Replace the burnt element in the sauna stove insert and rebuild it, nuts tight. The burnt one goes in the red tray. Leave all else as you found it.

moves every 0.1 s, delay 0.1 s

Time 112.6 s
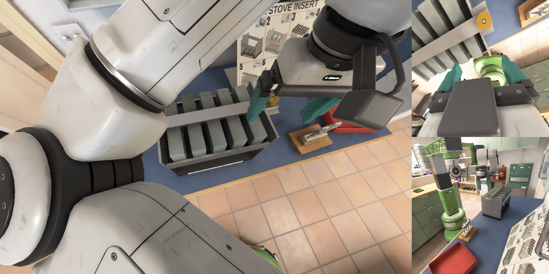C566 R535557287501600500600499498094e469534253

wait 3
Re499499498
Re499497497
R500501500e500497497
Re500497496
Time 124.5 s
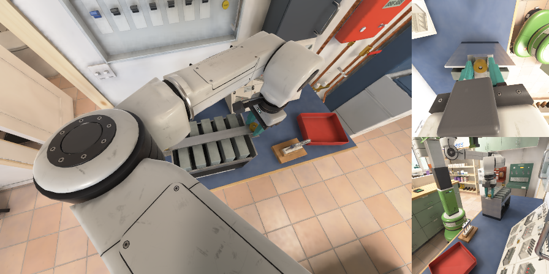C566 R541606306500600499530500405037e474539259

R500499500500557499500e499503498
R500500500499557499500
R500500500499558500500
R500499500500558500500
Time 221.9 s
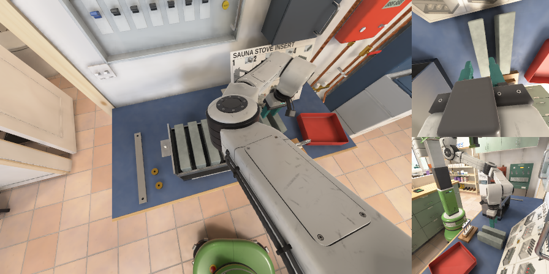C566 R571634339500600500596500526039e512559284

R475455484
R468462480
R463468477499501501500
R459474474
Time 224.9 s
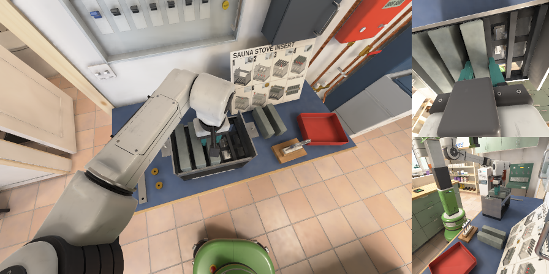C566 R504615297500600500597500524039e462549227

R500500499500500500483
hold
hold
hold
hold
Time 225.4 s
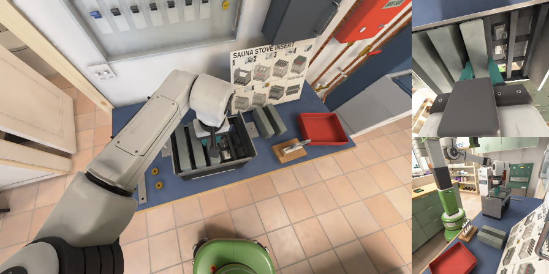C566 R504615297500600500597500523034e462549227

hold
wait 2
R500488500
R500476500e496484502
R500463500
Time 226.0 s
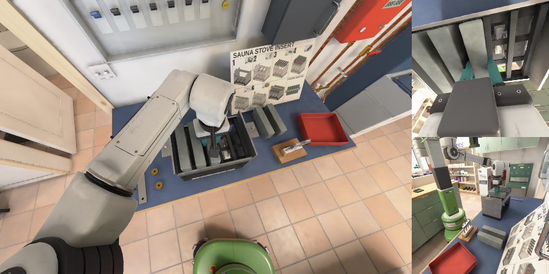C566 R504614297500600500597500524034e462549227

R502457502
R512453508
R523457516
R534470523
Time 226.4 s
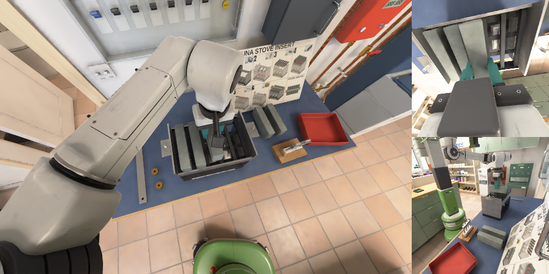C566 R506597298500600500597500524034e460540230

R541482528
R545490530
R546493531501499500500
R546495531
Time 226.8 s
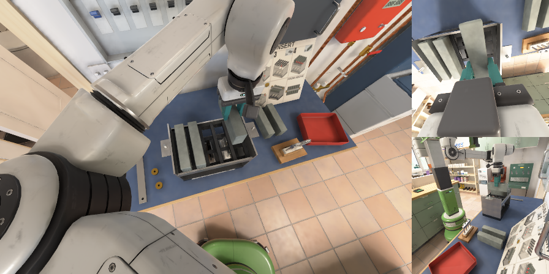C566 R522589310500600499597500524034e467536249

R545496531
R545501531
R543507530
R539519526500499500500e534509530
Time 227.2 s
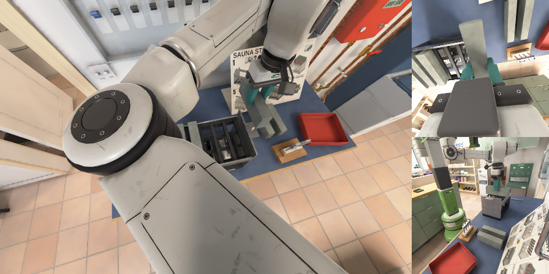C566 R542589324500600500597500525034e481537268

R533531522e530512523
R525541517e525519515
R517546513e521529507
R511549508501499500500e517532502
